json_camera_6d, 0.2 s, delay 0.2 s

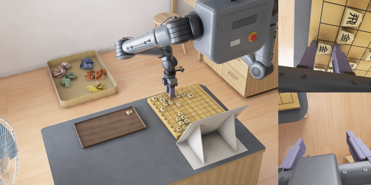R 415 -244 2165, -23 70 68, -43 -70 57, 94. L 184 4 2109, 7 81 59, 40 52 -76, 36. Base. Camera 1305, -7 -80 -59
{"right": {"position": [0.415, -0.244, 2.165], "rotation": [-0.873, 0.154, -0.463, -0.428, -0.698, 0.574], "gripper": 0.094}, "left": {"position": [0.184, 0.004, 2.109], "rotation": [0.913, -0.287, 0.290, 0.403, 0.517, -0.755], "gripper": 0.036}, "base": [0.000, 0.000, 0.000]}

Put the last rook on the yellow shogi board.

{"right": {"position": [0.415, -0.244, 2.165], "rotation": [-0.873, 0.154, -0.463, -0.428, -0.698, 0.574], "gripper": 0.094}, "left": {"position": [0.177, -0.014, 2.092], "rotation": [0.906, -0.291, 0.307, 0.419, 0.517, -0.747], "gripper": 0.035}, "base": [0.000, 0.000, 0.000]}
